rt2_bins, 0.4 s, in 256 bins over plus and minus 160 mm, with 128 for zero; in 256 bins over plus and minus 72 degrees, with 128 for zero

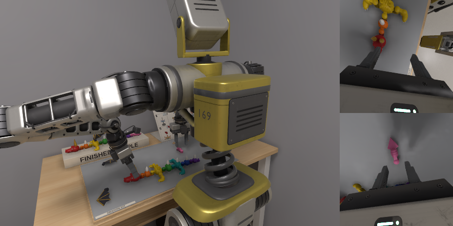R 395 -147 69, 0 0 -100, -21 -98 0, 43. L 256 179 101, -2 -30 -95, -100 7 0, 78. Base. Camera -405 377 516, 83 -48 -27, -51 -86 -4

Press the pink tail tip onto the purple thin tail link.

0 128 128 128 128 128 128 156 126 200 111 120 128 190 75 128 128 128
